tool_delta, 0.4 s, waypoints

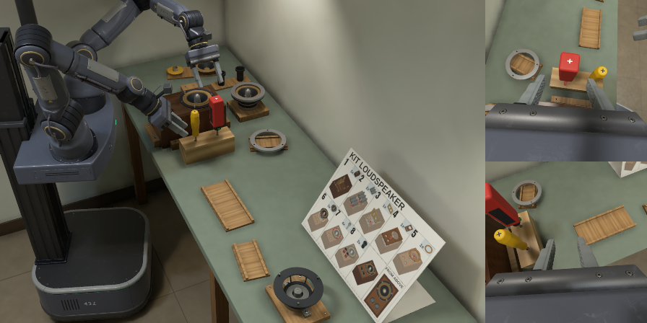R -190 1089 1491, 68 73 8, 11 0 -99, 36. L -111 1049 1716, 30 77 -57, -88 0 -47, 68. Base. Camera 2109, 0 63 77, 100 0 0

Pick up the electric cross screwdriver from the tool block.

R500500500 L497503514495510505500 B500500500
